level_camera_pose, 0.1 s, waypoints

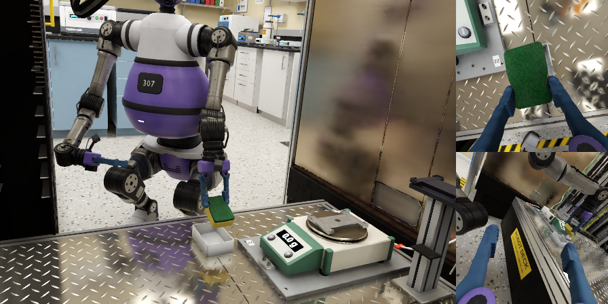R -368 472 1317, 99 7 -7, -5 -35 -94, 100. L -5 464 1021, 11 97 -22, -90 0 -43, 49. Camera 598, 2 29 96, 100 -7 0
R408618579599507493495465406100 L499616505511597478410500457049

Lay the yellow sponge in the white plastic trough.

L495618505510597479410500457047
